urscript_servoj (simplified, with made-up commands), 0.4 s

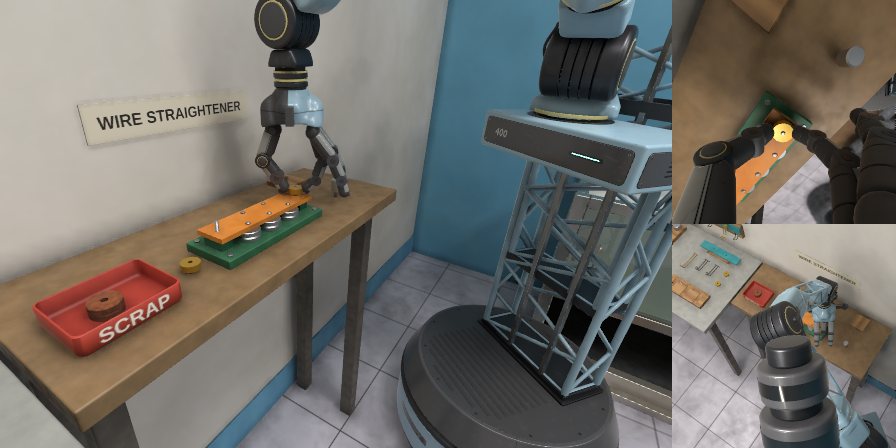R joints -30 43 -50 115 46 47 150, 634 -78 68, -4 1 -100, -96 29 4, 23, tips 0 -25 176, 30 95 176, 0 21 178, -30 94 177. Torso joints 483. Camera 785 585 307, -31 -85 -43, -95 32 4
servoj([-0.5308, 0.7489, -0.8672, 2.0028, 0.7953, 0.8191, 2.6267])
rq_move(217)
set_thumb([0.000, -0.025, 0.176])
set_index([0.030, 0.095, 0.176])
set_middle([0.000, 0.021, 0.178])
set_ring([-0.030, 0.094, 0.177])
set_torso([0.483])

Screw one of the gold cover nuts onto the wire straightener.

servoj([-0.5418, 0.7556, -0.8856, 2.0020, 0.8111, 0.8321, 2.7128])
rq_move(213)
set_thumb([0.000, -0.026, 0.175])
set_index([0.030, 0.095, 0.175])
set_middle([0.000, 0.022, 0.178])
